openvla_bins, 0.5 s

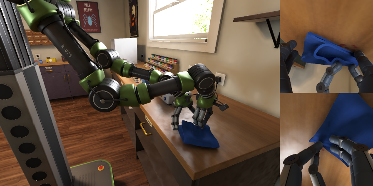R 279 135 590, 1 93 38, -83 22 -51, 14, tips 0 -16 145, 12 15 147, -12 15 147. L 225 150 611, 10 95 -28, 95 -2 30, 120, tips 0 69 145, 12 -68 147, -12 -68 147. Camera 1257, -2 -93 -38

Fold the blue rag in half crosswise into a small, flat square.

127 137 126 128 128 128 28 128 128 128 128 128 128 128 128 128 128 128 128 128 128 128 239 128 127 128 128 128 128 128 128 128
